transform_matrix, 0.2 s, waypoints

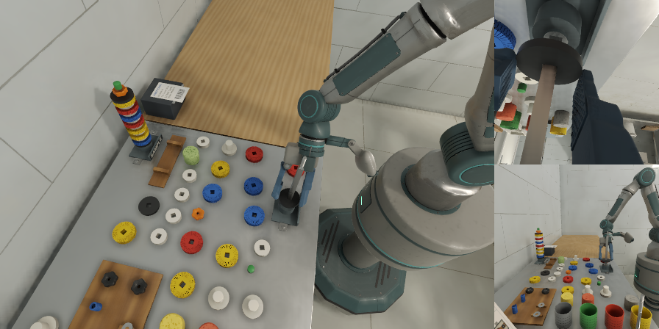R 370 238 80, -18 56 -81, -98 -19 9, 55. Camera 384 591 714, 21 -51 -83, -90 -44 4
matrix: 0.103 -0.978 -0.184 0.370 -0.807 -0.190 0.560 0.238 -0.582 0.091 -0.808 0.080; gripper: 0.055

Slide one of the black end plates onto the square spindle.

matrix: 0.104 -0.978 -0.182 0.369 -0.809 -0.190 0.557 0.238 -0.579 0.089 -0.810 0.059; gripper: 0.042
